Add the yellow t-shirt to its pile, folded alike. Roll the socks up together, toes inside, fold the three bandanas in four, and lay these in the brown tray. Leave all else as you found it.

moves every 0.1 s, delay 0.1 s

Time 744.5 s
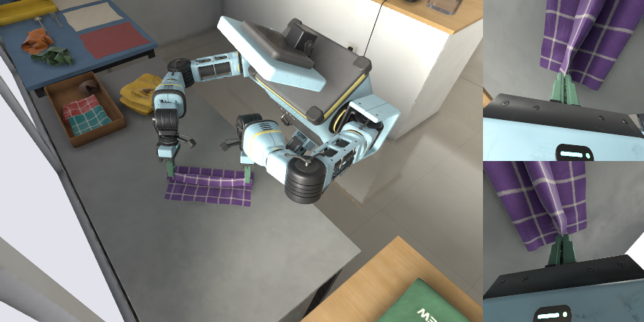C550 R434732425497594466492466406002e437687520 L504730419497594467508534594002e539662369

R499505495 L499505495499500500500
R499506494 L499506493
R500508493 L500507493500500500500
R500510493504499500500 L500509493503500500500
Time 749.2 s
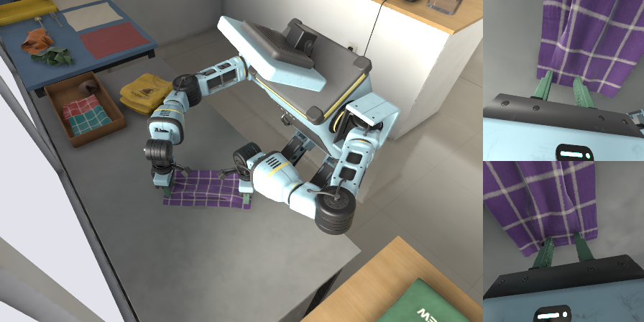C550 R433742415500600501492501400039e447686490 L504740409500600500508500600040e558675355

hold
R500500500 L500499500
R500498500 L500497500
R500493500500500500493 L500493500500500499493
R500488501 L500489501
R500484503499500500493 L500484503
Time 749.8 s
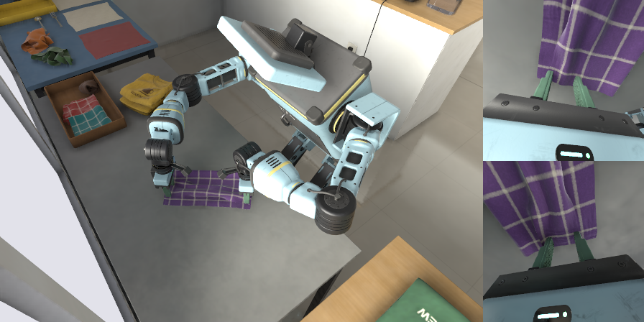C550 R433741415500600501492501400034e447685490 L504739409500600500508500600040e558675355

R501481506 L501481507500500500493
R502480509500500500493 L500480510
R504482511500499500500 L498482512499499500493
R506485512500498499493 L496485515499498500500
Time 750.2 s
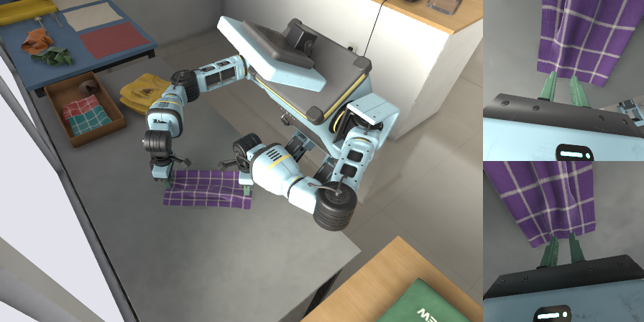C550 R433733418500600500492500400020e445682493 L504731412500600500509500600026e557671356

R507487514499498500500 L495487518499498500494
R510488515 L494489521499498500500
R512490517500499500500 L492490523499498500500
R512493516500498499500 L491493522
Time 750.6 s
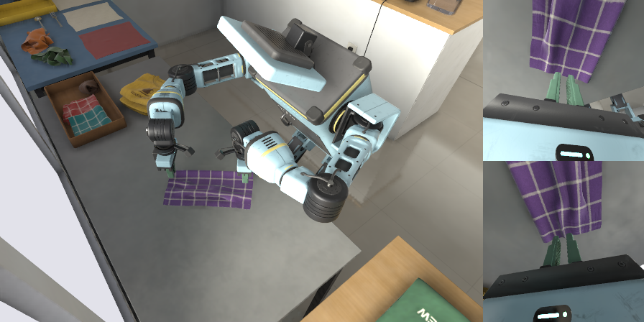C550 R436727423500600499494499400013e442680500 L502725419500600498506502600013e550667360

R511496514e496501508 L492496520500499500500e483493514
R509499510500499500500e496499511 L494498516500499500500
R506500507 L496499510
R503500504 L498500506
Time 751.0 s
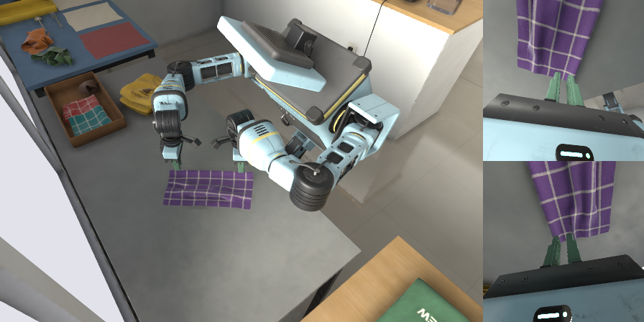C550 R441725429500600498496498400013e440680506 L499723428501600497504503600013e543665366

R501498501
hold
hold
R500502500 L499501500
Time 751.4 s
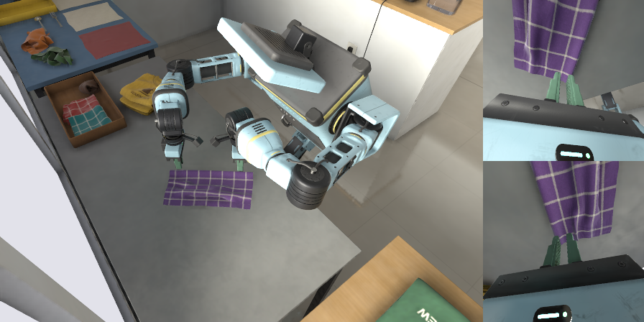C550 R442724430500600498496498400013e439680507 L498723429500600497504503600013e541665367

R501504499 L498503499
R503507499 L497507499
R504509499499500500500 L496510499
R505512499 L494512500
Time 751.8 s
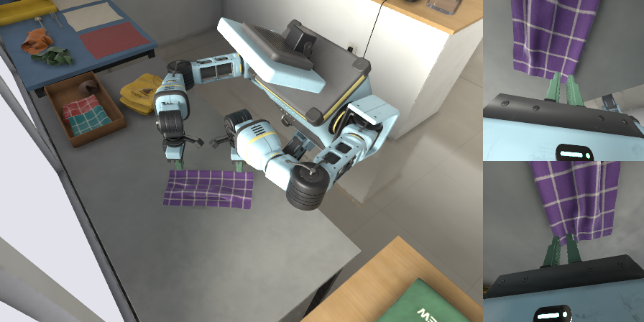C550 R443726430500600498497498400013e439681507 L497725429501600497504503600013e541666367

R505515499 L493515499
R506517499 L493517499499499500500
R506517499 L493517498e497507501
R507517499 L493516499500500501500e498505501
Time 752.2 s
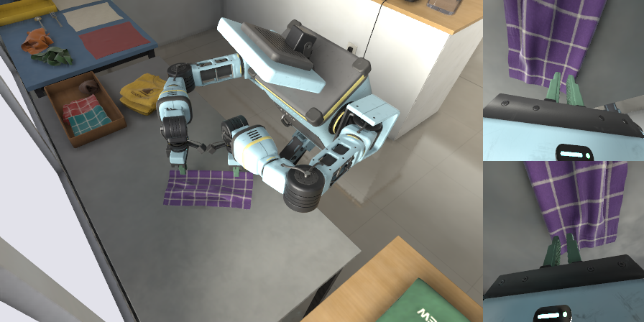C550 R445733430500600498496498400013e439684507 L494732429501600497503503600013e539670368

R507516499499499500500 L493515499
R505513499 L494513499
R504512500 L495512499
R502507499 L497508500
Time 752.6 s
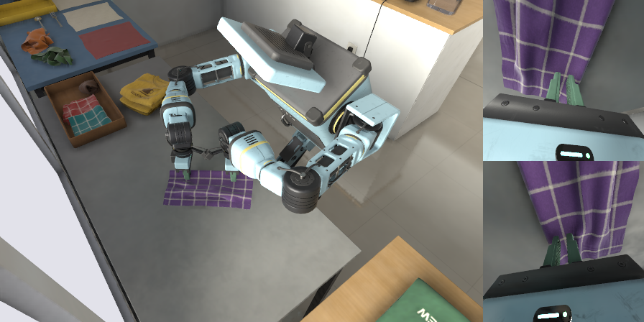C550 R447739430500600497497497400013e440688507 L491738428500600497503503600013e538673369

R502504499 L498504500
R501502500
hold
hold
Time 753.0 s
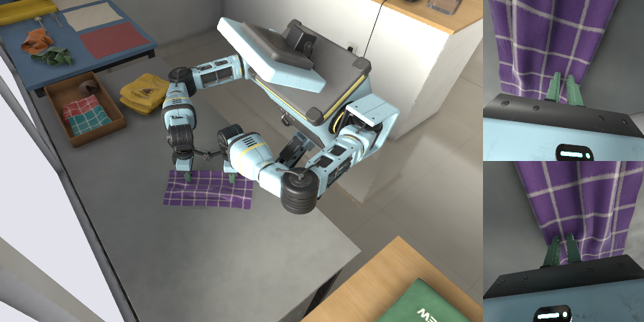C550 R448741429500600497497497400013e440689507 L491740428500600497503503600013e537674369

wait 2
R500501500 L500501500
hold
R500502500 L500502500
hold
L500501500
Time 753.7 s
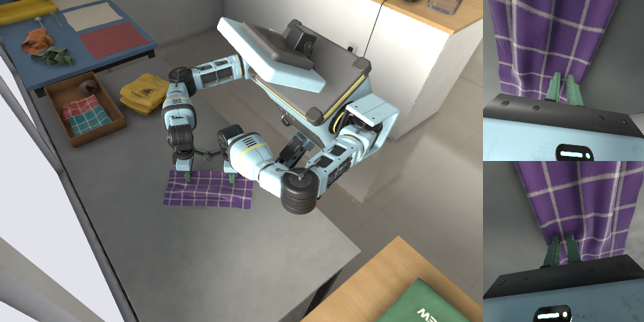C550 R448741429500600497497497400013e440689507 L491740428500600497503503600013e537674369

R499501500500500500497 L500501500
hold
R500501500 L500502500
hold
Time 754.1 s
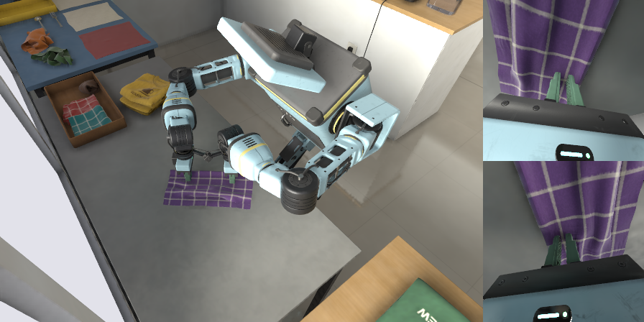C550 R448741429500600497497497400010e440689507 L491740428500600497503503600013e537675369

R500501500 L500501499
hold
R500501500500500500503
L500501500
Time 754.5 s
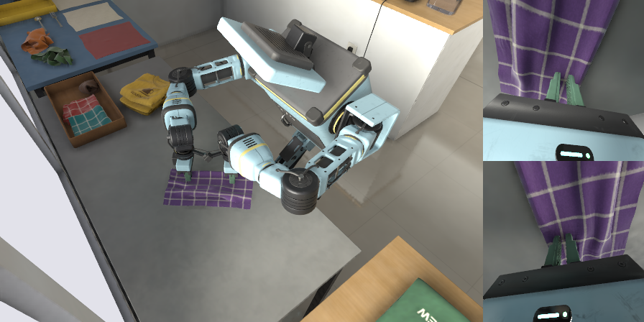C550 R448742429500600497497497400010e440689507 L491740428500600497503503600014e538675369

hold
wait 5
R500501499500500500510 L500501499500500500510
R499501496 L500501496
R499501494500500500512 L500501494500500500515
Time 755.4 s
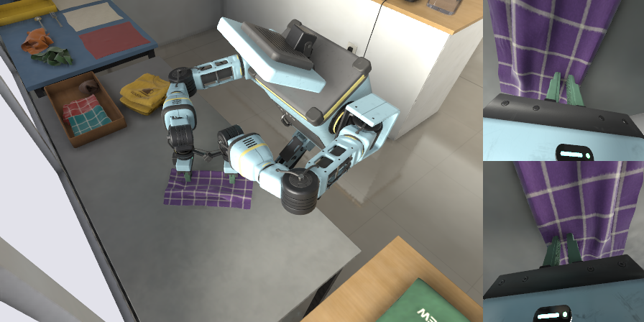C550 R448742429500600497497497400021e440689507 L491740428500600497503503600019e538675369

R499501494 L500501494
R500501494500500500510 L500501494500500500510
R500500493 L500501494
R499500494500500500510 L500501494500500500510
